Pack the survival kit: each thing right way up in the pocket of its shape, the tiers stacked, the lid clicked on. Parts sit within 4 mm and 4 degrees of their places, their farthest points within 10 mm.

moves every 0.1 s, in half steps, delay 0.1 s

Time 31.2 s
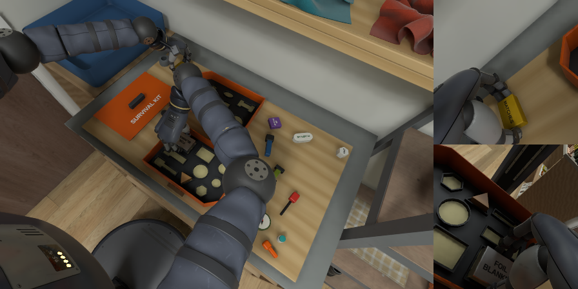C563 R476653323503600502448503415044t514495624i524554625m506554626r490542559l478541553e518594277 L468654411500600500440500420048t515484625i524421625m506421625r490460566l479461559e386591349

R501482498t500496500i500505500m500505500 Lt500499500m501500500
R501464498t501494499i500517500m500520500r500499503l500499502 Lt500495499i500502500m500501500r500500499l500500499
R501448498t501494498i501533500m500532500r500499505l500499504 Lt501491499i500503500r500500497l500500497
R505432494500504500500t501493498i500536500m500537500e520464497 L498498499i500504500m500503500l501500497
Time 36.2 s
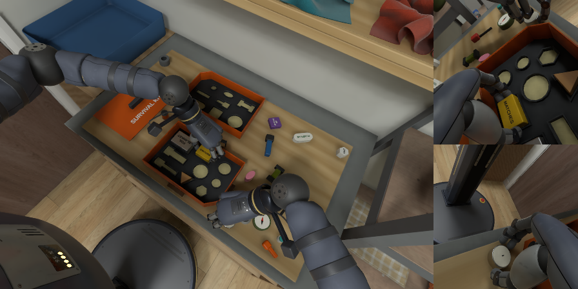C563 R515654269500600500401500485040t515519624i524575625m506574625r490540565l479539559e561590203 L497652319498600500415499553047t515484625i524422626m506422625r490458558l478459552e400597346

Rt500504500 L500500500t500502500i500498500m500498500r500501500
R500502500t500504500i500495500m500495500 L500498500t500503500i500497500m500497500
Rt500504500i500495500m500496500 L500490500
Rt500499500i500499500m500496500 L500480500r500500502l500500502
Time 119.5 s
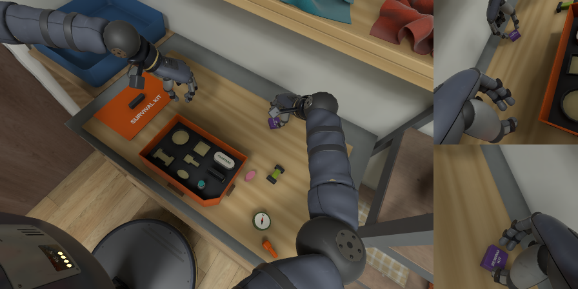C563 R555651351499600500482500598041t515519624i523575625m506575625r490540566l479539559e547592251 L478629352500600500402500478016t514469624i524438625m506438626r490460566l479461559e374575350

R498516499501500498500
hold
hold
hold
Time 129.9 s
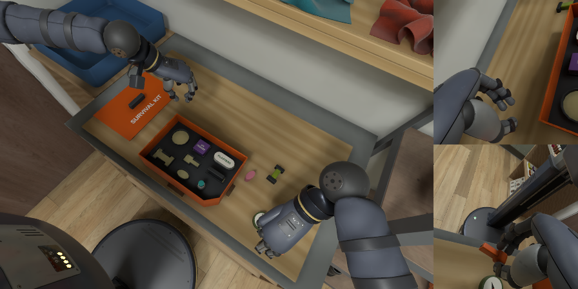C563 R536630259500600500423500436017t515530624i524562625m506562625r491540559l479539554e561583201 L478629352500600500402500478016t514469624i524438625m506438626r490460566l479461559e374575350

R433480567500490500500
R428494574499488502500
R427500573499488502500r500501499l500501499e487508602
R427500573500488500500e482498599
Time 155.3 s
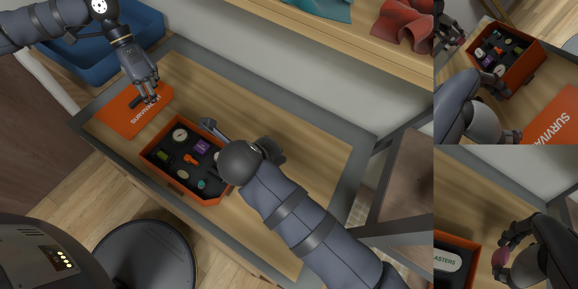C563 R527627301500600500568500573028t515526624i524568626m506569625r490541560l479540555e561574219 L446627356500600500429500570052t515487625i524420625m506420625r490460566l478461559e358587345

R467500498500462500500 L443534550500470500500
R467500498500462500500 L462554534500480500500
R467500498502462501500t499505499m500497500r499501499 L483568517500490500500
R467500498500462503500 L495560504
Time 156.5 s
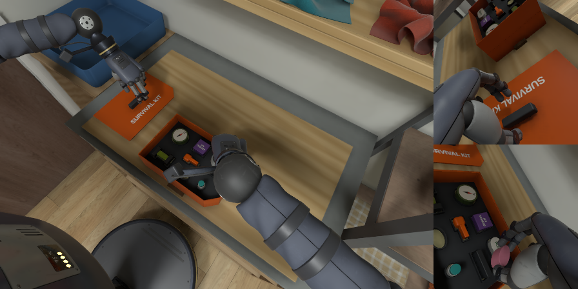C563 R505627300501600500488500599028t514526624i524568626m506569626r490541560l478540554e562574215 L435644366500600499416500555052t515487625i524420625m506420625r490460566l478461559e351592341

R467500498500464500500
R467498498499464502500
R467500498499462502500t501505499
R467500498500462500500
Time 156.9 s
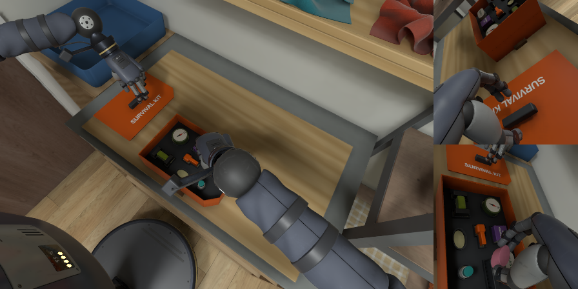C563 R497627299500600500460500592028t514526624i524568626m506569626r490541560l478540554e561573218 L435644366500600499416500555052t515487625i524420625m506420625r490460566l478461559e351591341

R465500497500464500500
R465500497500464500500
R467500498500462500500
R467500498500462500500
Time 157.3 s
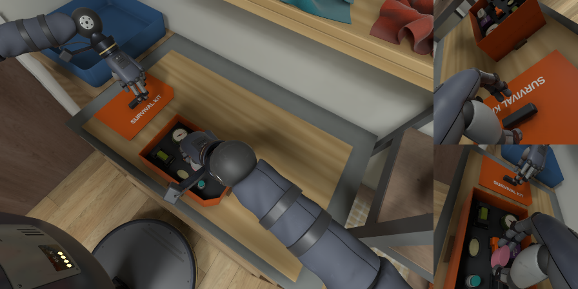C563 R489627299500600500436500577028t515526624i524568626m506569626r490541560l478540554e560574224 L435644366500600499416500555052t515487625i524420625m506420625r490460566l478461559e351591341

R468504499500464500500
R471516499500470500500e494506528
R478530499500476500500e495510524
R488536499500486500500
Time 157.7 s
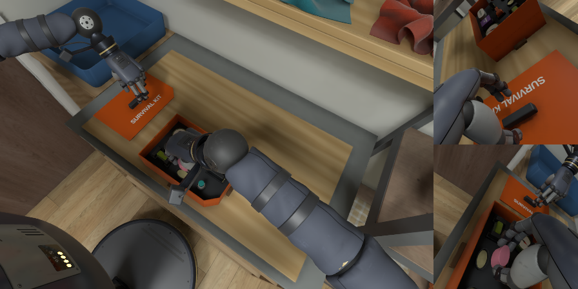C563 R483630298500600500419500558028t515526624i524568626m506569626r490541560l478540554e559575230 L435644366500600499416500555052t515487625i524420625m506420625r490460566l478461559e351592341

R497536498
R501522498
hold
hold
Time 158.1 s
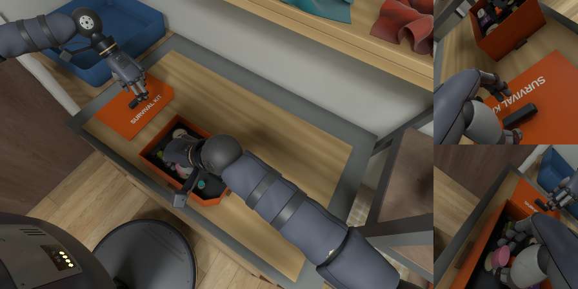C563 R482636298500600500416500555028t515526624i524568626m506569626r490541560l478540554e558578231 L435644366500600499416500555052t515487625i524420625m506420625r490460566l478461559e351592341

hold
hold
R501504498499506502500 L500510500t500495500i499504500m500505500
R500508497499512502500 L500520500503500500500t500488500i499512500m500512500
R500510497500512500500 L501526498t500488500i500512500m500512500
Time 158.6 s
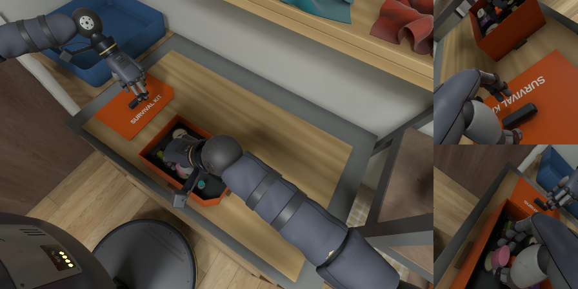C563 R482637298500600500418500557028t515526624i524568626m506569626r490541560l478540554e559579230 L435646366500600500416500555047t515485625i524422625m506423626r490460566l478461559e351593341

R501510498500508500500 L500526500t500499500i500501500m500501500
R501510498 L500522500t501495499i500502500m500503499r500500499l501500499
R500512500 L500516500t500498500i500503500m500503500r500500501l501500500
R500510500 L500508500t500496500
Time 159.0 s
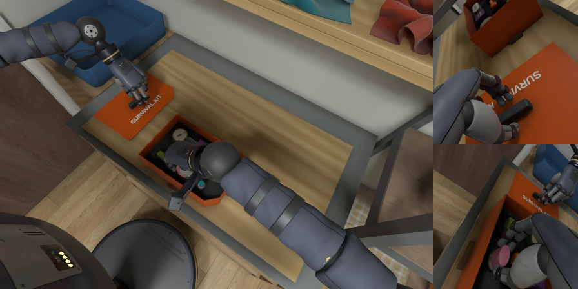C563 R482639298500600500421500561028t515526624i524568626m506569626r490541560l478540554e559580230 L435651366500600501416500555031t515476624i524430626m507430625r490460565l479461559e351595341

R498508499 Lt500499500i500501500m500501500r500500501
Lt500494499i500503499m500503499r500500498l500500499
R500502500 Lt500498500i500501500m500501500r500500499l500499500
Lt500495499i500504499m500503499r500500498l500499499
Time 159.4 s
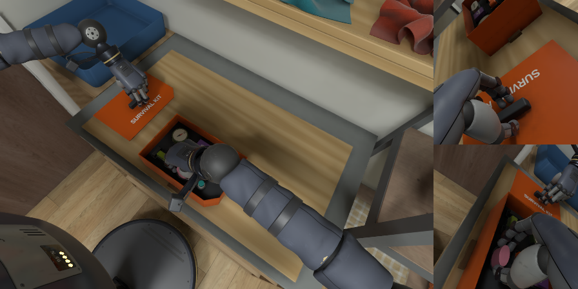C563 R482640298500600500421500561028t515526624i524568626m506569626r490541560l478540554e559580230 L435652366500600501416500555023t515472624i524434625m506434625r490460565l479461559e351595341

Lt500501500i500499500m500499500r500500501l500500501
Rt501504499i499498499m500498499 Li500499500
Rt500501500i500499500m500499500
R500502500t500499500i500501500m500501500
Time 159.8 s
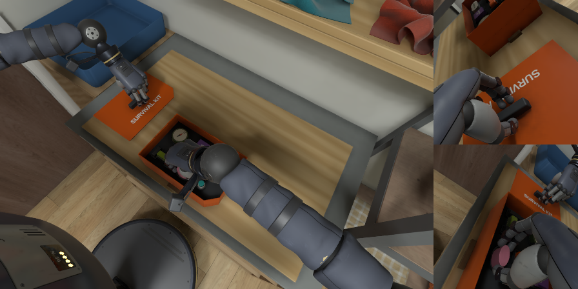C563 R482641298500600500421500561028t515526624i524568625m506569626r490541560l478540554e559580230 L435652366500600501416500555023t515472624i524434625m506434625r490460566l479461560e351595341

R500500500t500498500i500502500m500502500
R500498500t500497500i500504500m500504500
R500490500t500496500i500504500m500504500
R498482499t500497500r500500501l500500501
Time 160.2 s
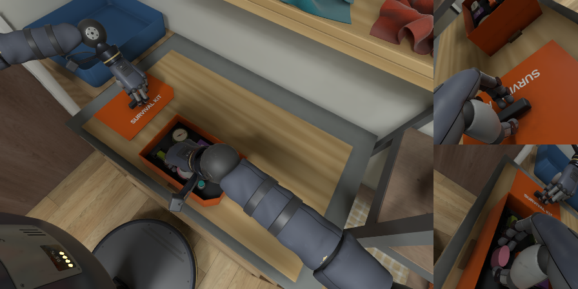C563 R482640298500600500421500561035t514522624i524572626m506573626r490541560l478540554e559580230 L435652366500600501416500555023t515472624i524434625m506434625r490460566l479461560e351595341

R498466499r500500502l500500502
R504452498500502500500l500500503
R528448496500508500500r500500502l500500502
R554456490500516500500r500500502l500500502e512472447
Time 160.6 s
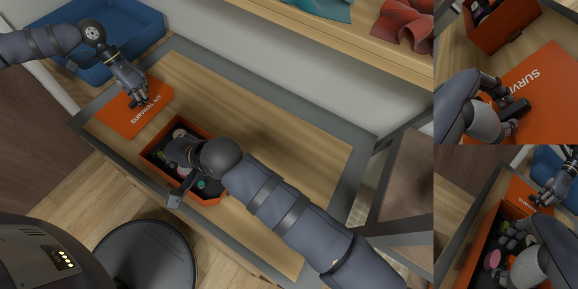C563 R484631297500600500423500563038t514521624i524573626m506574626r490541562l478540557e560576227 L435652366500600501416500555023t515472624i524434625m506434625r490460566l479461560e351595341

R578474485500524500500r500500502
R595492483500528500500r500500502
R600500482500530500500m500499499r500500502l501500501
R602500483500530500500
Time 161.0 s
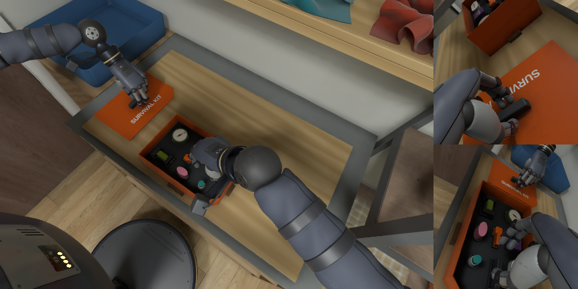C563 R504627294499600500437499578038t514521624i524573626m506573626r490541564l478540558e562574209 L435652366500600501416500555023t515472624i524434625m506434625r490460566l479461560e351594341

R602500483498530499500r500499501
R600500482498530499500r500499501l500499501
R599500484500530500500e492496440
R599502484501530498500e494496448
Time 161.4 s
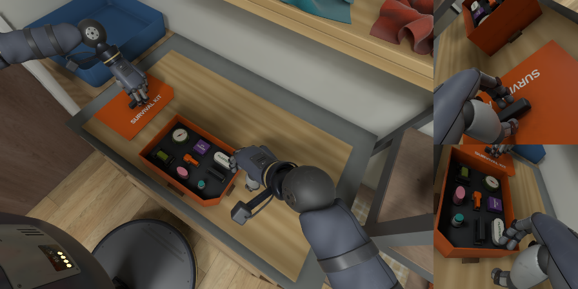C563 R527627290499600500457500590037t514521624i524573626m506573625r490540566l478539560e561575193 L435652366500600501416500555023t515472624i524434625m506434625r490460566l479461560e351594341

R600502482500530497500l501500500e492500454
R597504482498528499500e491504461
R584520487500524500500e495504474
R564540490501520498500e495506484
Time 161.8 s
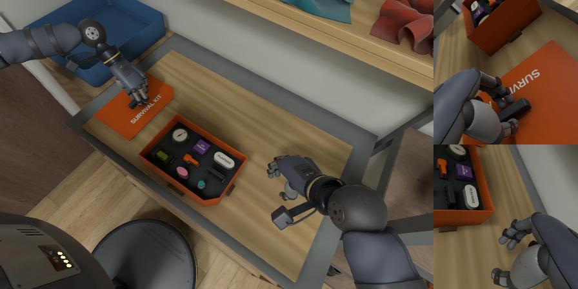C563 R547629287499600500477500597037t514521624i524573626m506573625r490540566l479539560e559575185 L435652366500600501416500555023t515472624i524434625m506434625r490460566l479461560e351594341

R538542493501512498500
R515536496
R503520500
hold
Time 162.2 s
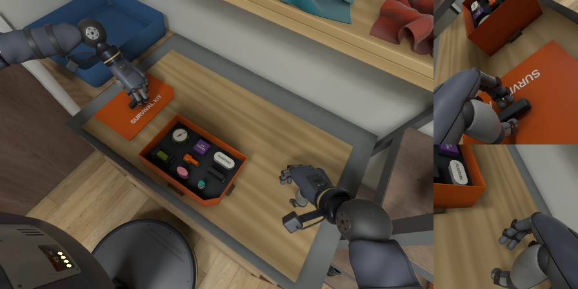C563 R553637286500600501482499598037t514521624i524573626m506573625r490540566l479539560e559576184 L435652366500600501416500555023t515472624i524434625m506434625r490460566l479461560e351594341

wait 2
L500500500t500496500i500504500m500504500
L500502500
Li500504500m500504500
L500502500t500497500i500504500m500504500
